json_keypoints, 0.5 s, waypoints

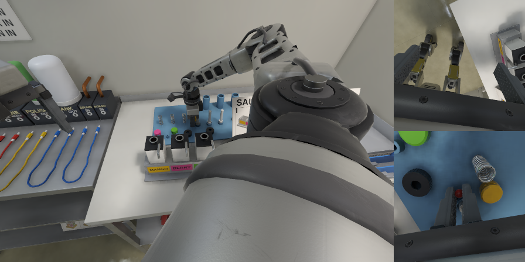R 369 -540 28, 0 0 -100, 60 -80 0, 11. L 396 -78 334, 0 0 -100, 0 -100 0, 110. Base. Head -61 46. Camera 80 -70 541, 34 -61 -72, -87 -49 0
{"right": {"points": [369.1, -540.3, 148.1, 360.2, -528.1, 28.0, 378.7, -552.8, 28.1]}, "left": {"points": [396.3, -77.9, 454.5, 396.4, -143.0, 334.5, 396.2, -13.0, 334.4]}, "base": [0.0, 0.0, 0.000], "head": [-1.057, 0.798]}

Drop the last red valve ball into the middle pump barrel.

{"right": {"points": [351.6, -493.1, 241.7, 343.6, -482.1, 121.7, 360.3, -504.4, 121.7]}, "left": {"points": [396.0, -77.8, 454.6, 396.2, -142.9, 334.6, 396.0, -12.9, 334.6]}}
